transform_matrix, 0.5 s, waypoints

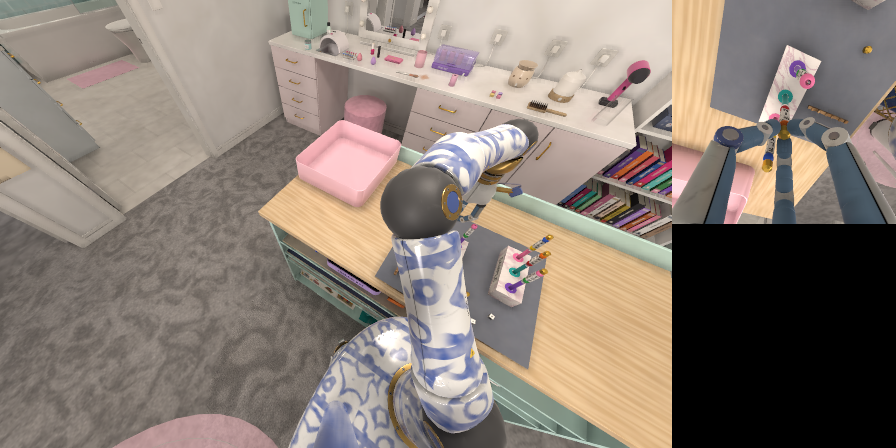R 523 111 190, 2 0 -100, -99 15 -2, 10, tips 0 -13 146, 11 6 147, -12 7 146. Base. Camera 0 190 715, 47 31 -83, 55 -83 0
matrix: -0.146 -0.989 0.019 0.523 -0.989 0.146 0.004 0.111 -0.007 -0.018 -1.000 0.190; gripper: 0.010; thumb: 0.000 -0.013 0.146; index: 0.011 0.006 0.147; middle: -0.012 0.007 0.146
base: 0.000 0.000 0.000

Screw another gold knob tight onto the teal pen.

matrix: -0.145 -0.989 0.018 0.522 -0.989 0.145 0.004 0.112 -0.006 -0.017 -1.000 0.190; gripper: 0.017; thumb: 0.000 -0.017 0.147; index: 0.014 0.009 0.147; middle: -0.016 0.010 0.147
